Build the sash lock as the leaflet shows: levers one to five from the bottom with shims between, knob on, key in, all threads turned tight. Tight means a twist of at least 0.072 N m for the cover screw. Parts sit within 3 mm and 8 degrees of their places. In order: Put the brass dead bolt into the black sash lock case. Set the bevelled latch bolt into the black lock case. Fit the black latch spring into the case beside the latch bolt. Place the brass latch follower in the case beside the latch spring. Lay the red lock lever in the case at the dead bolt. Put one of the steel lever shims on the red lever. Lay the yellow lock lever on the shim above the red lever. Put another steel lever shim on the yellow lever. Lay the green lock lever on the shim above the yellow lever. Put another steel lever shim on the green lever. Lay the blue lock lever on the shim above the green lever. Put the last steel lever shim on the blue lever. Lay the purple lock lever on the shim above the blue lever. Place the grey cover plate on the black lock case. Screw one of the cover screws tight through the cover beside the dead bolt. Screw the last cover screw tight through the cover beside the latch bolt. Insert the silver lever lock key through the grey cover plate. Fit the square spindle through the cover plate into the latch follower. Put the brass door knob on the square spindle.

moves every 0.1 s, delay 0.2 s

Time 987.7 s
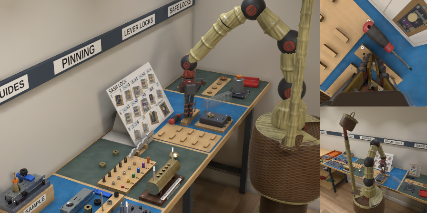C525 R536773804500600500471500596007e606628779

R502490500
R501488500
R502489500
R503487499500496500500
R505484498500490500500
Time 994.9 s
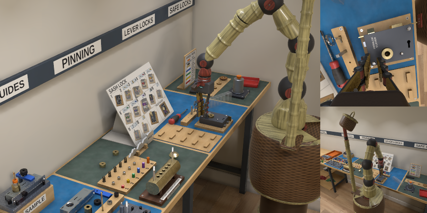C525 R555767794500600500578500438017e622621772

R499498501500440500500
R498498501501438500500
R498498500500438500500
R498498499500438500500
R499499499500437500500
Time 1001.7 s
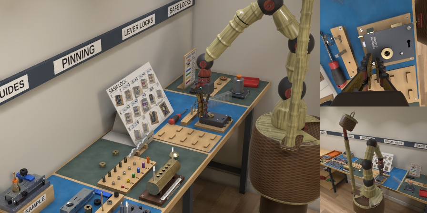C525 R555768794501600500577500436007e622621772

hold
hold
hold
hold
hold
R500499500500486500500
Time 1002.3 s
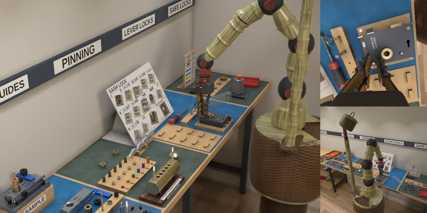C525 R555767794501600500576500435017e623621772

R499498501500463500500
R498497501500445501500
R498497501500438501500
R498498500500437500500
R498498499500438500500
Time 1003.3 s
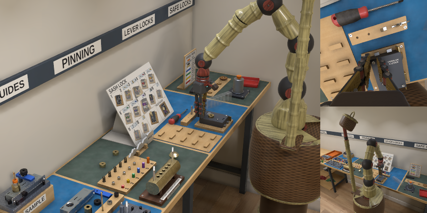C525 R552767794501600500539500592017e621621772

R501498497500438500500
R502498497500438500500
R503498497500437501500
R504499498499437501500
R504498498500438500500
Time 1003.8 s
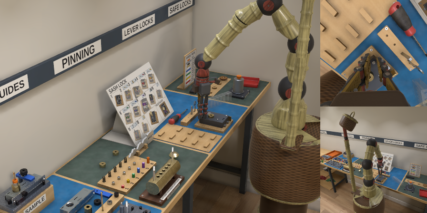C525 R553767792500600500435500576017e622621771

R504499499500438500500
R504499499500438500500
R505499500500438500500
R505498501500437501500
R504498501500450501500
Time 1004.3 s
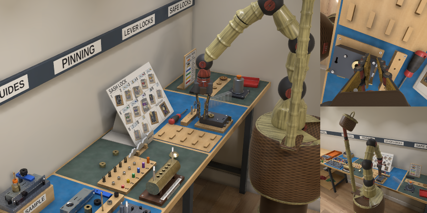C525 R554767791501600500401501488017e623621771

R503498501500474500500
hold
hold
hold
R501501501
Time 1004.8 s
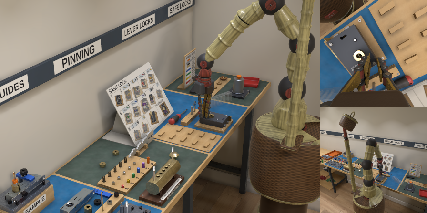C525 R555767791501600500416501446018e623621771

R501502501500500501482
hold
hold
R500500501
hold
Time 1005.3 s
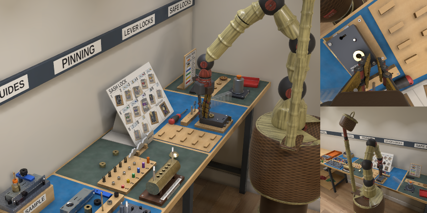C525 R555767792500600500416500446017e623621771

hold
hold
hold
hold
hold
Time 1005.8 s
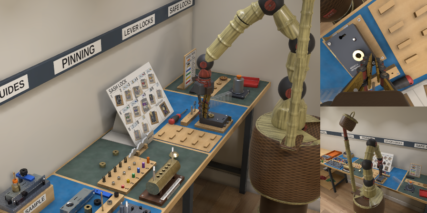C525 R554768792500600500416500446008e623621771

R501499500500504500500
R500499499500525500500
R499499499500547500500
R498499499499559500500
R498499500499562500500
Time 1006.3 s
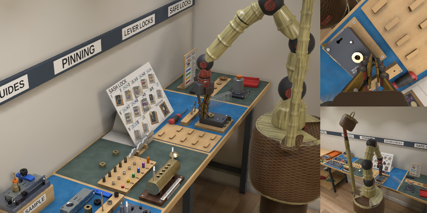C525 R554768792500600500401500486007e622621771

R498499501499563500500
R498499501500563501500
R498499502500563501500
R498499503500562501500
R499499503499562501500
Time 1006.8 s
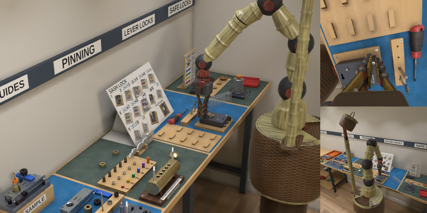C525 R553768792501600500434500575007e621621771

R499499504499563501500
R500499504500563501500
R500499504500563500500
R501499504500563500500
R502499504500563501500
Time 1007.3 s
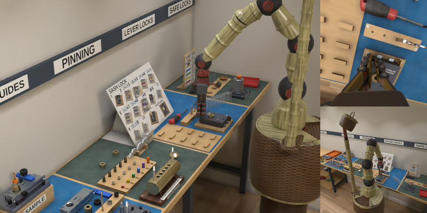C525 R553768793501600500537500593007e621622772

R503499504500563501500
R503499503500562500500
R504499503500562500500
R504499502500562500500
R504499501500563500500
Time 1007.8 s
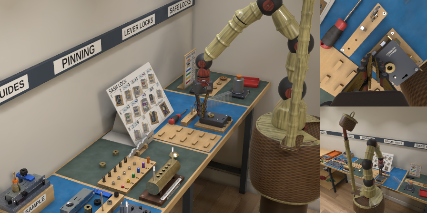C525 R554768794501600499600500509007e621621773

R504499501500559500500
R503499501501538500500
R502499502501515500500
R502499502500503500500
hold
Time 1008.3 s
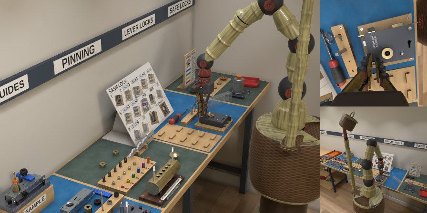C525 R555768794500600500577500436007e622621772

hold
R502499502500499500510
hold
hold
hold
hold
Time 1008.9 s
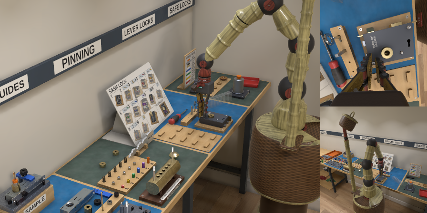C525 R555768794500600499577499436014e622621772

hold
R502500500501496500500
R501499501501475500500
R499498501500452500500
R498497502500440501500
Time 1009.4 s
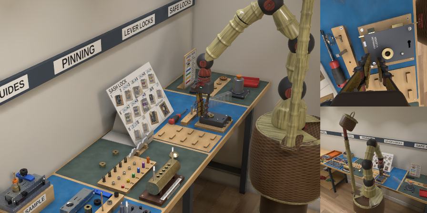C525 R555767794501600500589500454017e622621772

R498497501500437501500
R499498500500437500500
R498499499500437500500
R498499498500438500500
R499498498500438501500
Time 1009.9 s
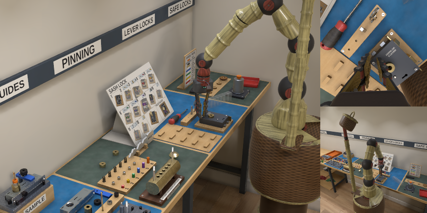C525 R553767794500600500587500549017e621621772

R500498498500438501500
R500498498501437501500
R501499497501437500500
R501499497500438500500
R502499497500438500500
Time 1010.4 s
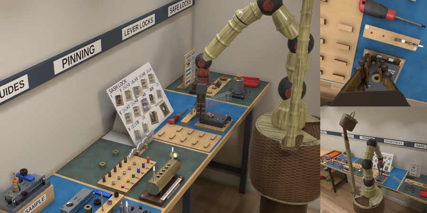C525 R552767793500600500496500600017e621621772

R503498498500438500500
R504498498500437500500
R504498498500438501500
R505499499500438501500
R505498500500438501500
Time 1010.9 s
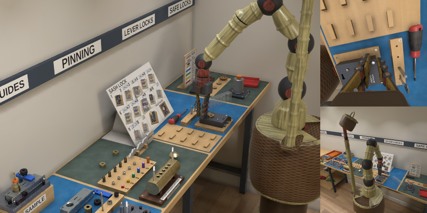C525 R553767792500600500409500542017e622621771

R505499501501437500500
R504499501501441500500
R503499500500462500500
R502498500500485500500
hold
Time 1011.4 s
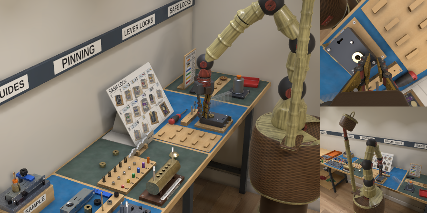C525 R555767792500600500415500448017e623621771

hold
R501500501
R502501501499500501483
hold
hold
hold
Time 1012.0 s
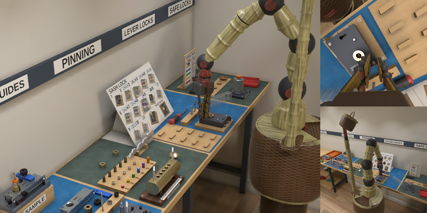C525 R555767792500600500416500446017e623621771

hold
hold
hold
hold
hold
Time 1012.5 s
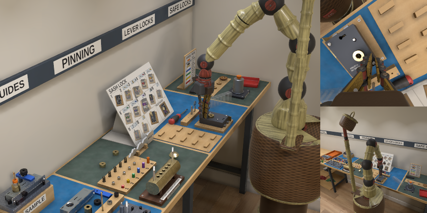C525 R555768792500600500416499446008e623621771

hold
R502499500500504500500
R501499500500525500500
R499499500500547499500
R499499500499560499500
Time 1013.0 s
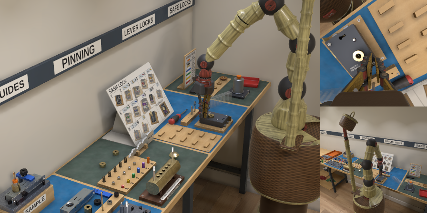C525 R555768792499600500413499450007e623621771

R498499501499562500500
R498499502499562500500
R499499502500563500500
R499498503500563500500
R499498503499562500500
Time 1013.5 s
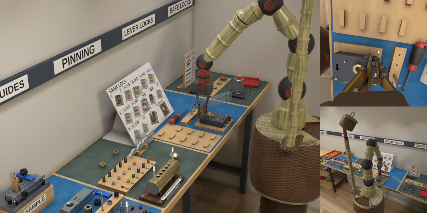C525 R553768792500600499413500550007e622621771

R500498504499562500500
R501498504499563500500
R501498504500563499500
R502498504500562499500
R503498504500562500500
